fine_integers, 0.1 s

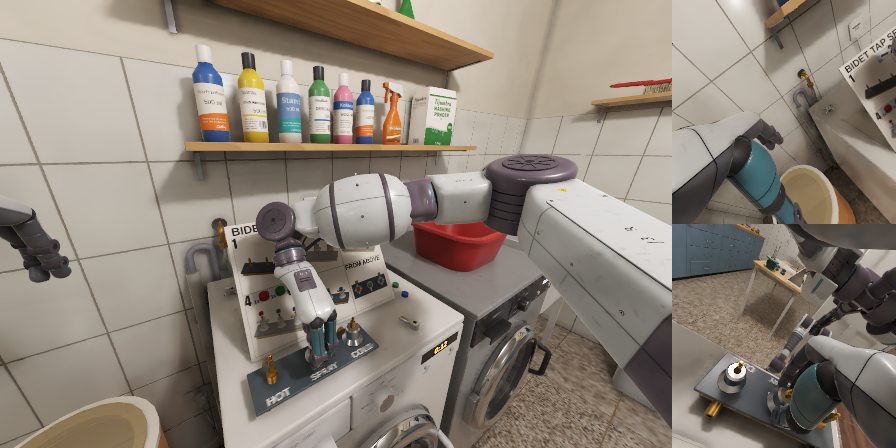R 592 -152 63, -1 -1 -100, -100 -4 1, 28, tips 21 31 153, 30 82 154, 6 77 155. L 643 223 262, 0 0 -100, -100 0 0, 119, tips 22 14 152, 30 -130 154, 6 -130 154. Base. Head -25 18. Camera 260 -39 433, 86 -40 -31, -42 -91 0
59181,-15189,6322,22623,-21685,5,2788,2092,3125,15325,2965,8165,15436,586,7741,15511,64261,22282,26195,22212,-22200,4,11900,2152,1364,15191,2991,-12959,15360,582,-13011,15448,0,0,0,-4369,3203

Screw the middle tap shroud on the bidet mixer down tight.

59047,-15128,6263,16961,-26378,-112,853,2291,4625,15025,2965,7148,15239,588,7444,15290,64244,22280,26210,22218,-22200,-3,11900,2152,1364,15191,2991,-12959,15360,582,-13010,15449,6,8,2,-4369,3203
